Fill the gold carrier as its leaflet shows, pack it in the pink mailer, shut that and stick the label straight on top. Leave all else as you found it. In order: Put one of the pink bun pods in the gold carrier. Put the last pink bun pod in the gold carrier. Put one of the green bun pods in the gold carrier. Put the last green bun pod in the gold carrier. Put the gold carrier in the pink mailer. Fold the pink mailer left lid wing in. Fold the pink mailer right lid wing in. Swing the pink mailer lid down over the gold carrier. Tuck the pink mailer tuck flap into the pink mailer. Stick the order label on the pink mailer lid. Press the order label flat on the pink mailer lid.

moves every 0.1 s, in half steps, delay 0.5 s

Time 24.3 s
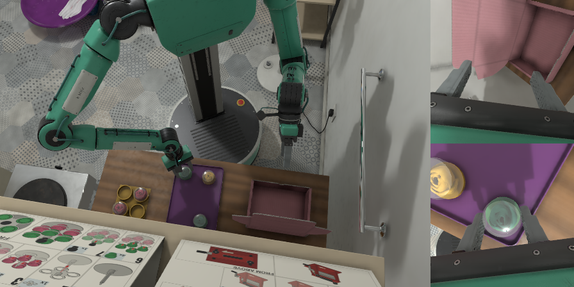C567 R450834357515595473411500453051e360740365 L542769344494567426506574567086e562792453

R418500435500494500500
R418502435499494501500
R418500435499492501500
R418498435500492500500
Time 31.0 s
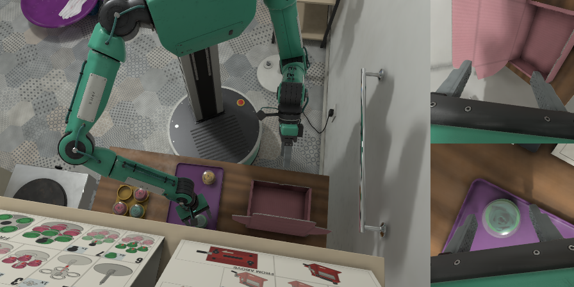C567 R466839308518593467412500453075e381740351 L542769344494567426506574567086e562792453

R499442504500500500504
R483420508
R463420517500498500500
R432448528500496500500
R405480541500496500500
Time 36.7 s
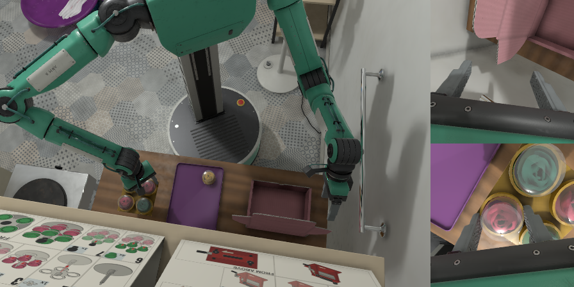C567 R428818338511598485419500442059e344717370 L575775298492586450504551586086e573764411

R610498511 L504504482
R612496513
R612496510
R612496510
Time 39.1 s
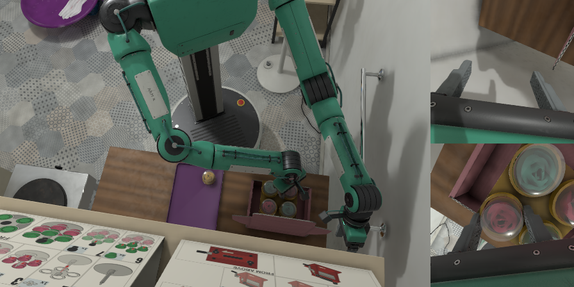C567 R552818331511598485419500442059e457739351 L580780277492587451504550587086e569745395

R496496501 L497496503
R493496501
hold
L497496503
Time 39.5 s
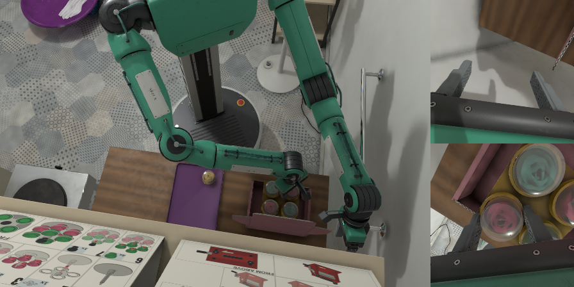C567 R552818330511598485419500442059e457739351 L580780276492587451504550587086e569745395

hold
hold
R497506483500502500500
R497516466500504500500
R497536463499506501500
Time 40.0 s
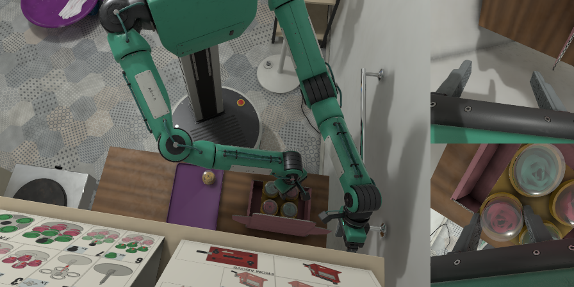C567 R552818330511598485419500442059e456739350 L580779276492587451504550587086e569745395

R496552473
R496566487
R497568497
R499560501
R497546503499500499500
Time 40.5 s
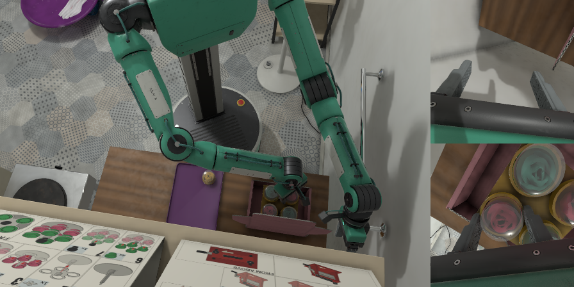C567 R552824324510598485417500444059e458741352 L580779276492587451504550587086e569745395

R497534503
R496524501500500500513
R497512503
hold
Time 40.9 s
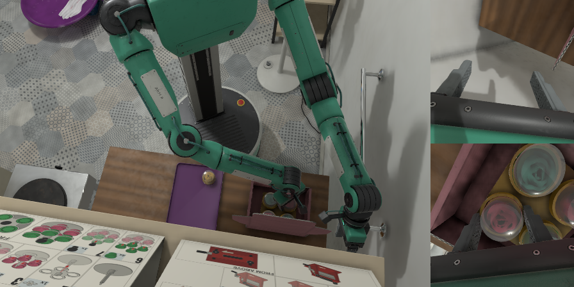C567 R552837323510598485417500444059e463747358 L580779276492587451504550587086e569745395

R497498503
R496492501
R497470503e494482486
R499440504
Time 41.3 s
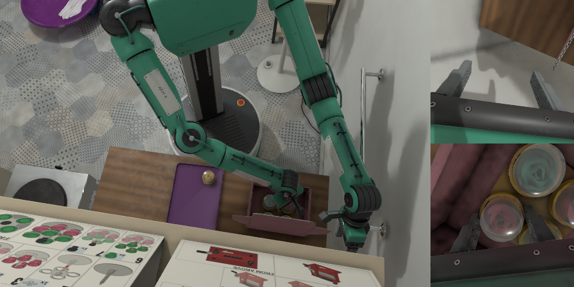C567 R552842323511598485417500444072e466750362 L580779276492587451504550587086e569745395

R499410507
R496392507
R486382506497496503500
R473386501494490506514e463438455
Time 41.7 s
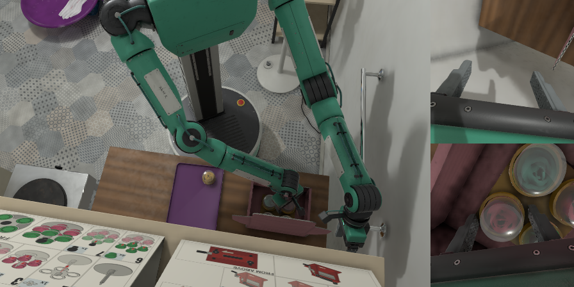C567 R551840323511598485417500444072e465749360 L580779276492587451504550587086e569745395

R449400494491482511500e458436455
R428416487487476518500e446444460
R417430484484470521500e445448465
R414438481484468521500e443450469
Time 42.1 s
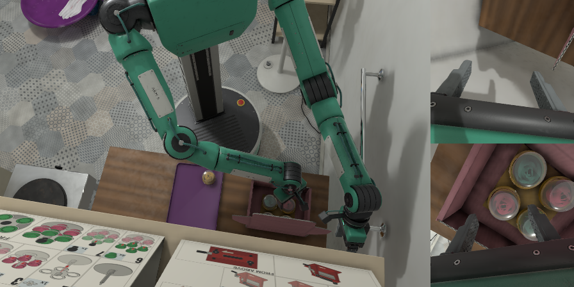C567 R550817324510598483418498443073e457739351 L580779276492587451504550587086e569745395

R414440481484468521500
R414440481484470521500
R417440482484470521500
R415442477484468521500
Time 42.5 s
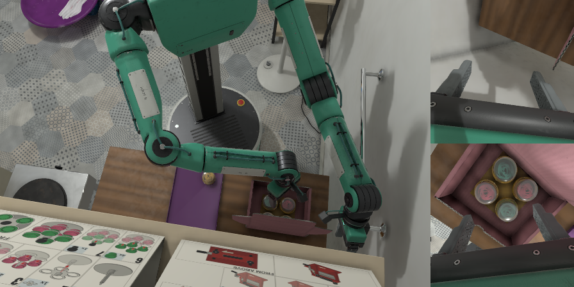C567 R538802322504597476428485432086e446727342 L580779276492587451504550587086e569745395

R412444469484468521500
R408448456484472521500
R412460438487478516500
R419476422491484511500
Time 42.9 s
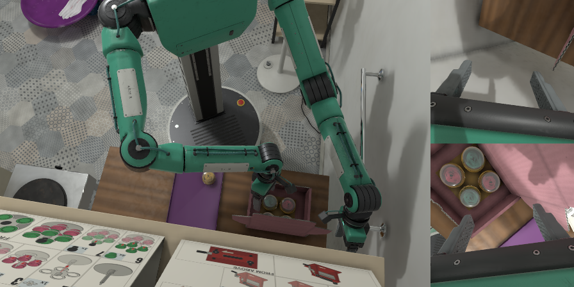C567 R519788317496593463451466420086e432716336 L580779276492587451504550587086e569745395

R434490414496490507500
R448502416
R463504435
R477504458499500501500
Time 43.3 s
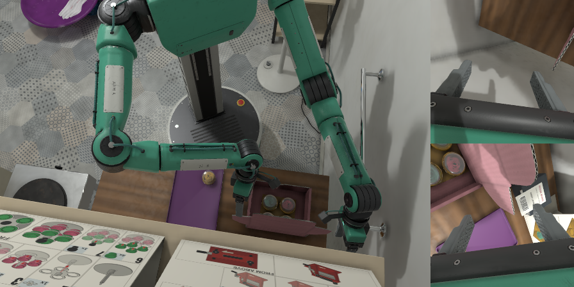C567 R503779308493588453470453417086e417706334 L580779276492587451504550587086e569745395

R490500482
hold
hold
hold
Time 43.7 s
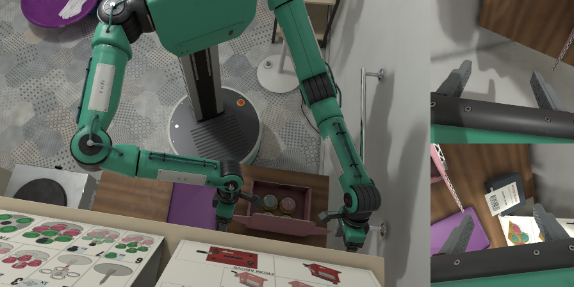C567 R491779291492587452475451416086e408704335 L580779276492587451504550587086e569745395

hold
hold
R501498504
hold
hold
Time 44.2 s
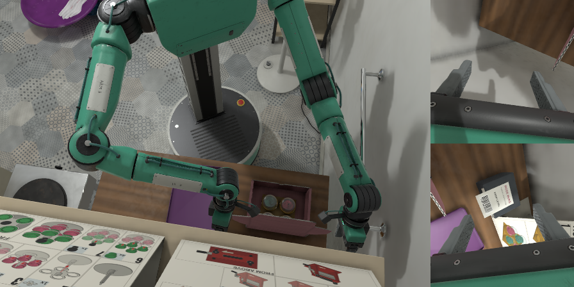C567 R490780289492587451476451416086e407705335 L580779276492587451504550587086e569745395

hold
R501522507e508508500 L500522506
R501548510 L500548506
R501564513 L500566506
R500564514 L499562504
R504544518 L496544513
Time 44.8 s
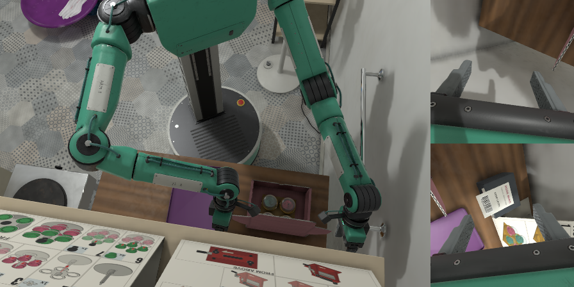C567 R490780289492587451476451416086e408705335 L580779276492587451504550587086e569745395

R510520521 L496520521
R514504525 L494514531
R514502528 L491512534500500500500
R518500530 L487510535500502500500
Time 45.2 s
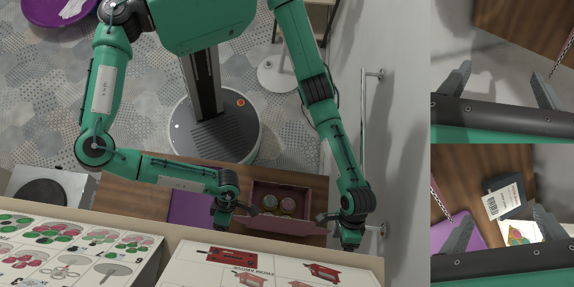C567 R491791291492587451476451416086e410710335 L580791277492587451504550587086e567747396

R520498531500498500500 L486508537500502500500
R525498531500496500500 L482508535499502501500
R530496527499496501500 L476506535497504500500
R535496524499496501500 L470506532499506499500
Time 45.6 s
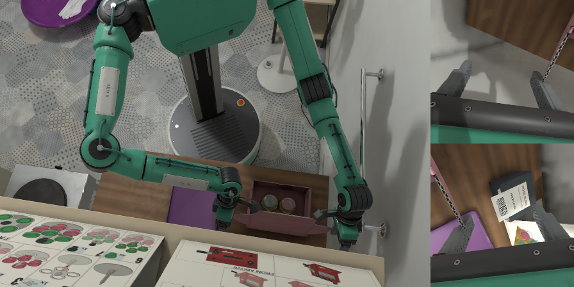C567 R493794296491587451476450416086e412712335 L580793282492587451505549587085e568753400

R535494518500494503500 L470506530499506499500
R537496514501494501500 L467504524497506500500
R537494509499494499500 L463504523499506501500
R540496506497492492500 L459504518500508508500
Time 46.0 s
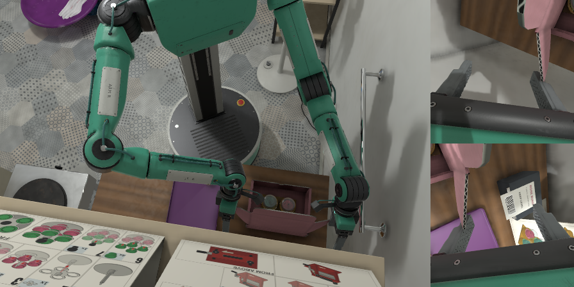C567 R496795302492587451480450416086e415713335 L578793289492587451509549587086e570761407

R540496500497488483500 L458506514501512516500e497506503
R534500494497482477500 L460506506503518523500
R530500490497476475500 L466506500503524525500
R523500489497472475500 L467504496504528527500
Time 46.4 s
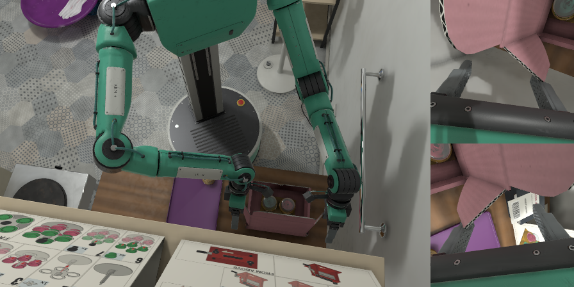C567 R503795305493587451485450415086e421713335 L572793294491587452514549586086e569766411

R520500494499472476500e463506503 L475498500504528524500
R516500504499476479500e475490500 L483496511503524520500
R513502516499480484460e487482499 L490500521501520516460
R511502523497482486460e494478497 L496502527501518513460
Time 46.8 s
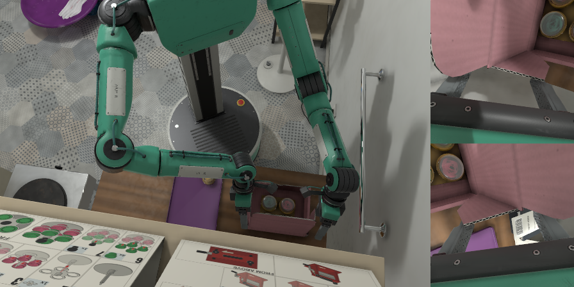C567 R511795304511585449489450414086e418715335 L565795295473586456518549585086e569765410

R510502521497484489466e500478497 L496502524501516510468
R506502514499490493500e501490499 L496502516501510507500
Re503498500
hold
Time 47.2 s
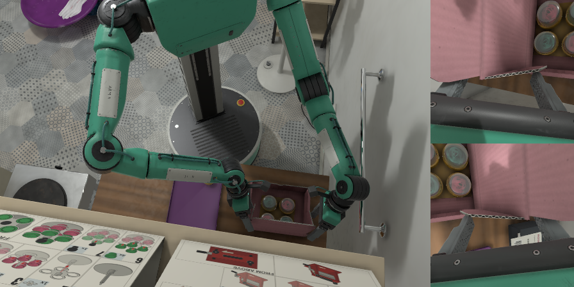C567 R514795304531582452497450413078e412713335 L562795296454582465526550583076e569761407

hold
hold
hold
R501502504500500500500 L500500506
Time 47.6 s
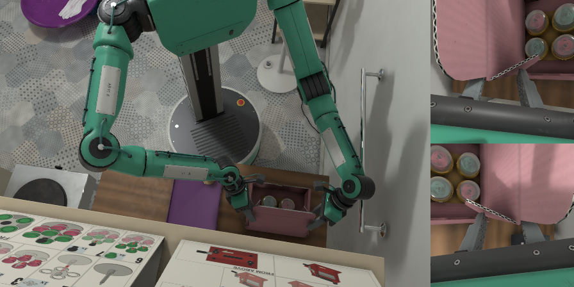C567 R515795306540579454501449414045e411710335 L561796299447579469530551581044e570761407

R503514520501498499500 L503512523501500499500
R507526538 L506524542
R508536551503498497500 L507534555501500499500
R511540554 L508538557501500499500
R510544550 L507544552501498496500
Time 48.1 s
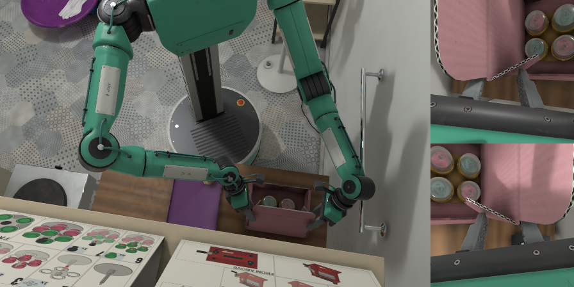C567 R515796307540579454502449414044e411710335 L561796299448579469530551581044e570761408

R508548542500500503500 L506550545500494492500
R506556537501502507500 L504556538497492489500
R503558528500504508500 L504556530496492487500
R500552520500506508500 L504552521494494489500
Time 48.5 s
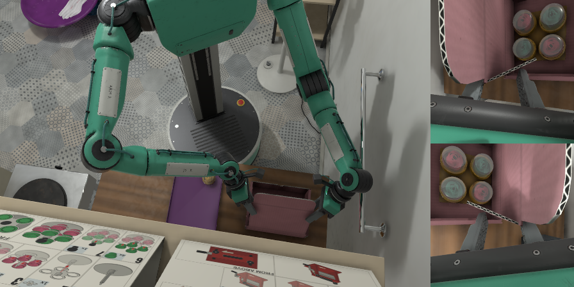C567 R517802315542580456502451413044e412715336 L563802309448580470531550581044e571769416

R499540513500504508500 L504538513496496490500
R497524506 L500522506
R497508503500502500500 L500504500501498499500
R493488501494504497500 L503482497501498504500
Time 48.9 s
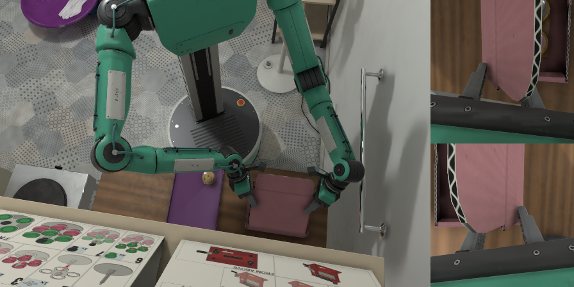C567 R518814323538581455503450413045e417723337 L564814317457584466531549582044e571777426

R489468503489508497539 L511460497503496508500
R489456511486510497500 L525440509
R490454518484512496500 L538428518503498503500
R493456524484514496500 L534414509508494497500
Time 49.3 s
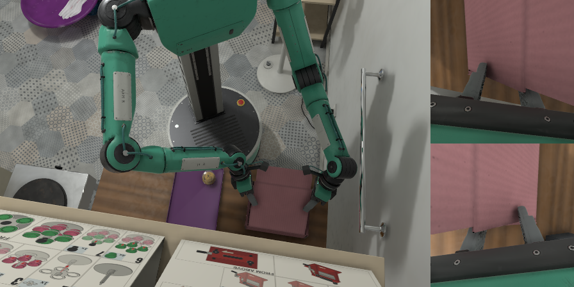C567 R519818324535582454503450413044e420726338 L565818318460584464531549581044e570779430

R494458525487514496500 L520404486516488493500
R494464520490512496500 L501402467521484487500
R493474513492508497500 L490404459525484486540
R494486508494504497500 L476406459527484484540
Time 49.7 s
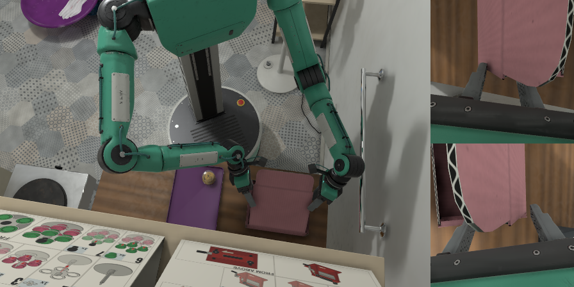C567 R516811326533576445496442418083e418726338 L570808319458583465528549583044e574777429

R497494506 L463414466524484484540
L435440486517488489529
L411470507508492494500
L402494521
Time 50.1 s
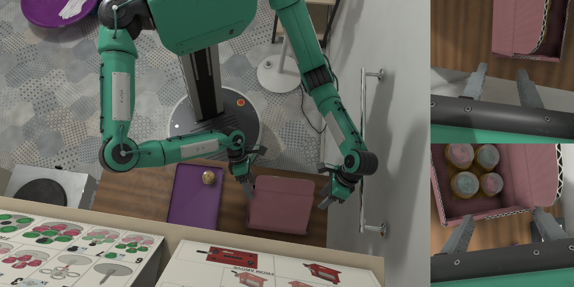C567 R516803330531571436488437424083e419726338 L571788314467590473522535591050e576767416

L411502524e465524501
L432504520
L456502513
L479500507
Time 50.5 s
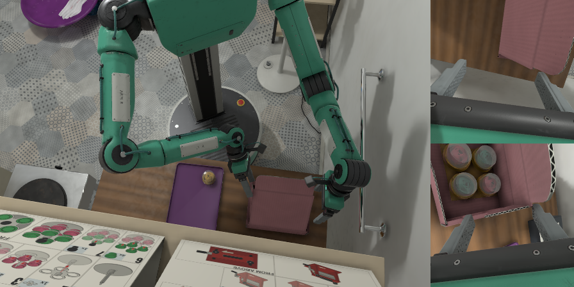C567 R515803331531570436487436424083e419726338 L557776310477596483515521597101e569759406

L493500504
hold
hold
hold
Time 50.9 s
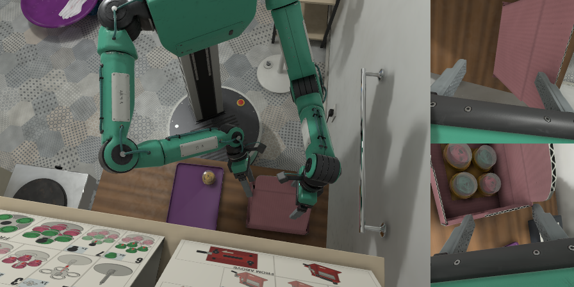C567 R515803331531570436487436424083e419726338 L545776313477596483515521597101e563764407

hold
L500498500
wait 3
R506508486507498499500
R513518470513496499500
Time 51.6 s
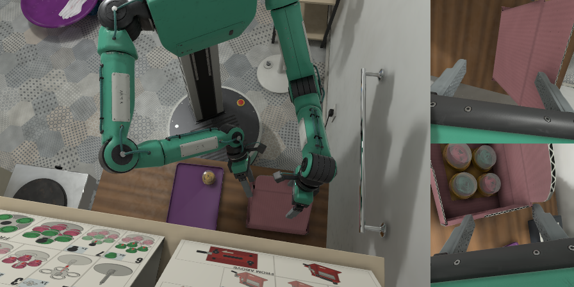C567 R515803331531570436487436424083e419726338 L544777313476596483515521597101e563764407

R514524469
R511522480503498500473 L501500504
R506512492 L504506516500498500500
R501502499 L506516528500496500500
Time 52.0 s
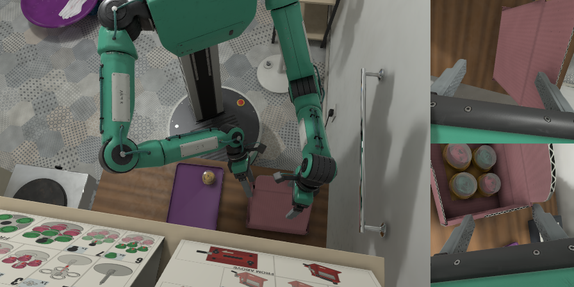C567 R516804330531571437487437423083e418726338 L544777313476596483515521597101e563764407

L503526537
L500536540
L499544535
R501496501501500499490 L499554530
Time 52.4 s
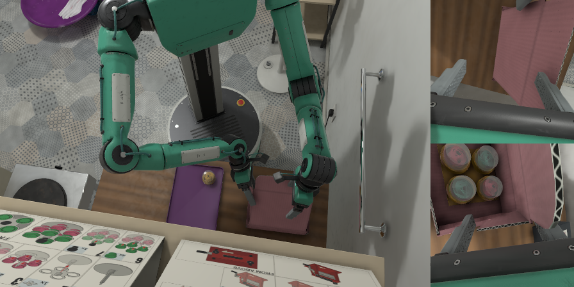C567 R518808324532574440488441420063e419727338 L544778314477596483514521597101e563765408

L497560517501498501500
L497562506
L496556490
L496552479
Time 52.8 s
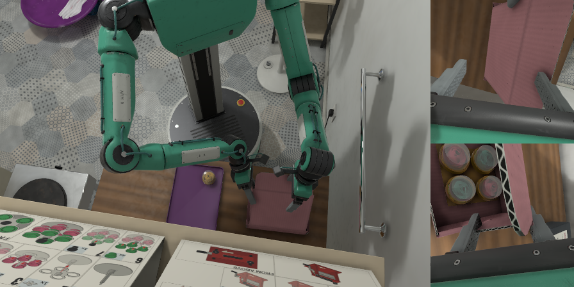C567 R518809324532573439488440421063e419727338 L545785321477596483514521597100e564771415

L496540470
L499528473500500500460
L501518493513500499460
L504512516525500497460
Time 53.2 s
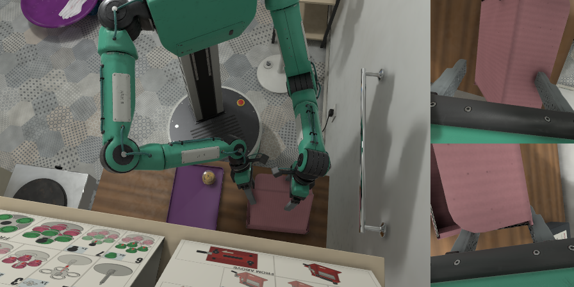C567 R518808324533572439488439421062e419727338 L545796321477596483513520597100e563775418

L504508527530500496500
L506504528527500496500
L504502518516500499460
L501498507504500499476
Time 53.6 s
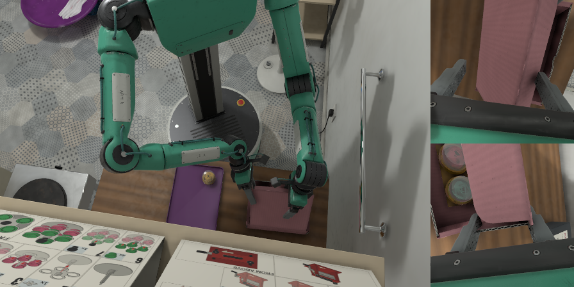C567 R518808324532573440488441421062e419727338 L545802317477597488513516598101e561772415

hold
L497496503500500500497
hold
hold
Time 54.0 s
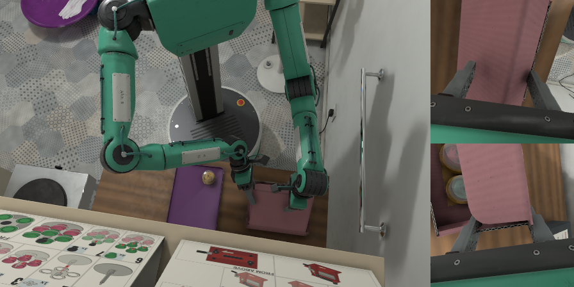C567 R518808324532574440487441420062e419727338 L546803322480598505513497599058e561769411

L500498503
hold
hold
R500498503500500500522
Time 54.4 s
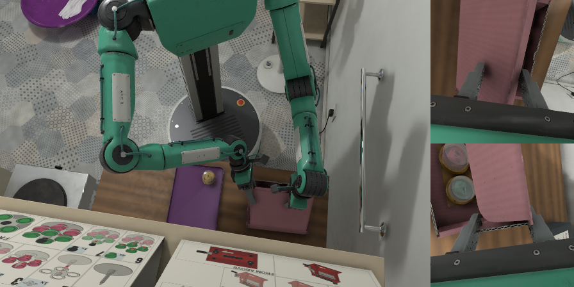C567 R518808324533574441488441420062e419727338 L546803322480598505513497599050e561769411

hold
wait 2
R496492507
R489476520
R480460534 L500504506494500500500
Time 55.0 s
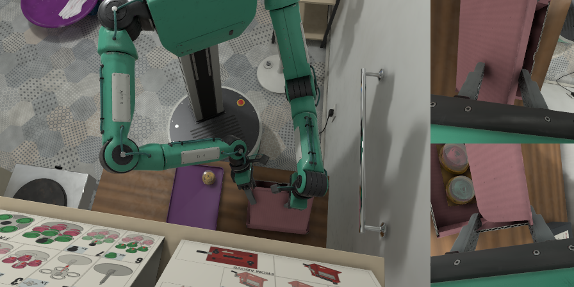C567 R518808324533574441488441420084e419727338 L546803322480598506513497599050e561769411

R476450541499500501500 L500516517482500501500
R469454540 L501528527470498504500
R453474527 L501534530463498506500
R442494515 L500536528463500506500
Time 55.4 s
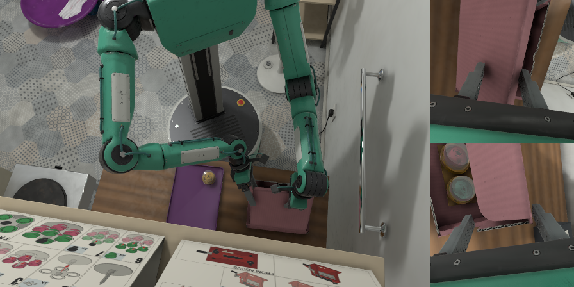C567 R517806326533574441488441420084e418726338 L546803322480598506513497599050e561769411

R434506504 L500536525463500506500
R434510498499502501460 L500538523463500506500
R436516487496504504460 L501540518463500506500
R442520473493506507464 L501542516465500504500
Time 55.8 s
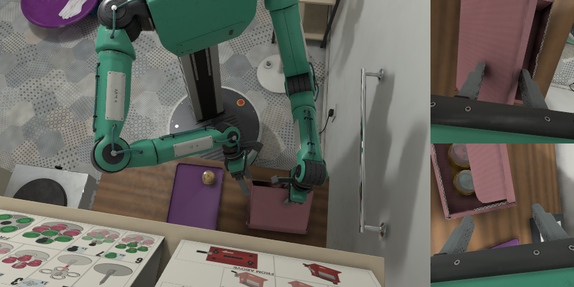C567 R510798333532574441488441420084e412722337 L546807326478597488512515598050e562778423

R451526459489510511500 L501540513465500504500
R460528446484514513500 L501534513477500503500
R469530438484516516500 L503522514506500500500
R476528433483516517500 L503512517528500497507
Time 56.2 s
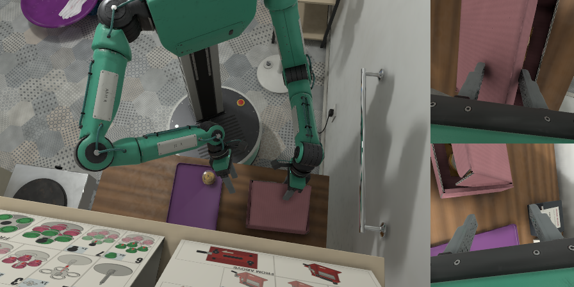C567 R497800332531573439488439421054e400721339 L546815330474589463511541590050e562788442

R477528432483516517500 L503508520540500494500
R477528435482516516500 L503510523542500494516
R476526436482516516500 L501510524542500494500
R477526438483516517500 L503512523538500496513
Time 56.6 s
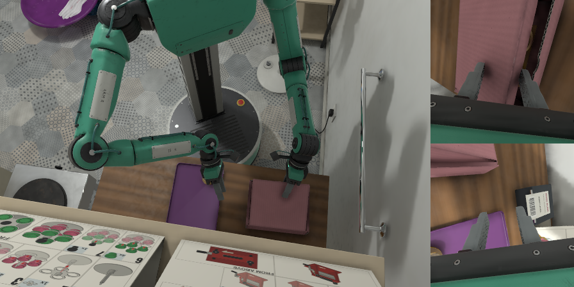C567 R487807320517568429487430430040e399723339 L547822333473584454511550586051e561792451

R477524438483516517500 L503520517533500496500
R480522443484514516500 L501520510525500497500
R485518456487510513500 L500512506514500497500
R490510473490506507500 L500496503
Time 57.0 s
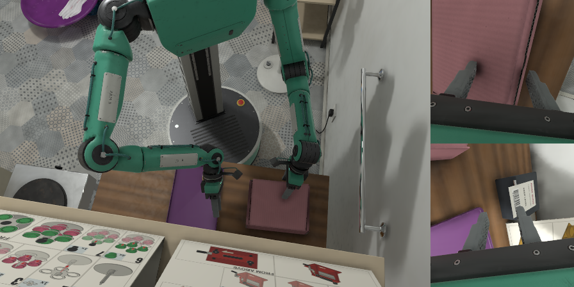C567 R483813306500560420488420441040e406727339 L547824337476595480512523597083e562788442

R496502490 L500476503
L500458503
L499448501e510490487
R499498501 L500452503e511490486
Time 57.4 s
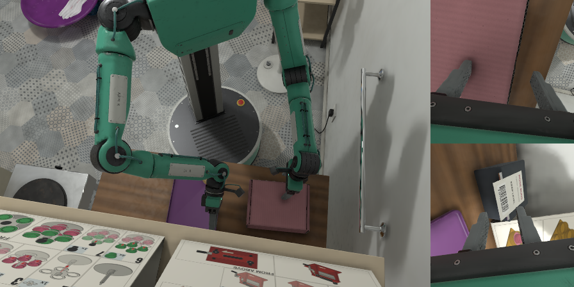C567 R479818294487551415492414450040e413731340 L548827339478597494512509599086e562785435

L501470501
hold
R500498503 L499498501
hold
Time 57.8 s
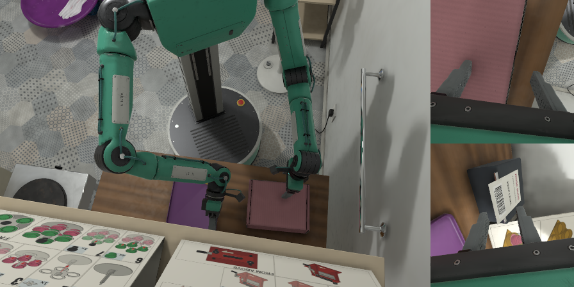C567 R479818294487550414492413451040e414732340 L547820339479597494512509599086e563785434

hold
hold
R499498501
hold
hold
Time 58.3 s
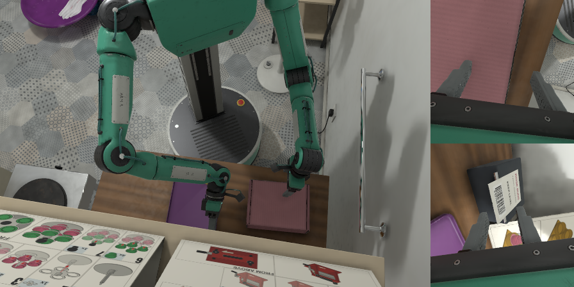C567 R478818293487550414492413451040e414732340 L547817339478597494512509599086e564784433

hold
R497508489 L506476492496502501500
R494518475500502500500 L510452482489506503500
R494522466 L516432470483508503500
R494520466 L517426469482510501500
R494516472 L518418465480510503500
R496512482500502500460 L518418465480510503500
R499506493 L518416465480510503500
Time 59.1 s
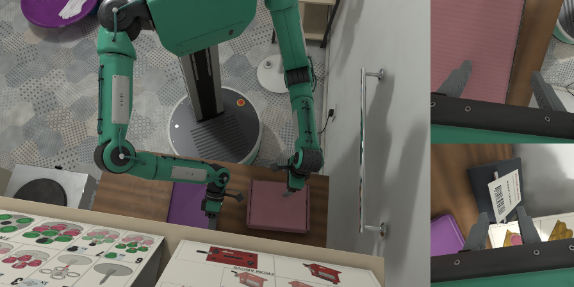C567 R478820292486550414492413451040e414733340 L548814337478597492513511599086e565783432

R500498500500500500500 L517416466480512503500
R499474499 L518418465480510503500
R497456497 L518418462480510503500
R500438503 L517420463482510504500
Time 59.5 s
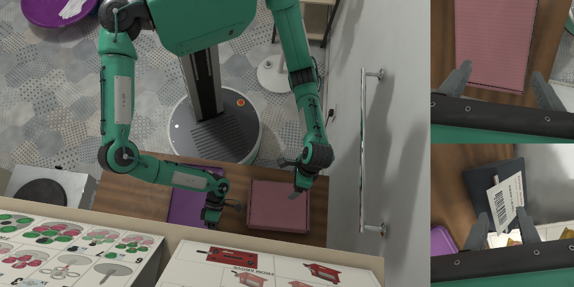C567 R477824284485550415491413451038e416735341 L552797329475595479520526594086e568779427

R501420504 L518414467480510503500
R510414510 L517416469480510503500
R524416516 L517418469480510503500
R554442531 L516432473484508501500
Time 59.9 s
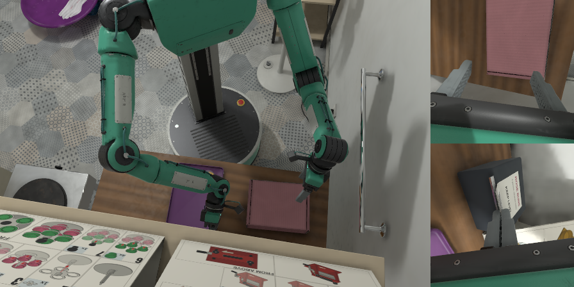C567 R477822284485550414491413451000e415733340 L556782323471591470526538589086e571773421

R581472547500498500500 L511448480487506501500
R597494561 L507472490493504501500
R597498564e592518507
R597502564500498500500 L500496503
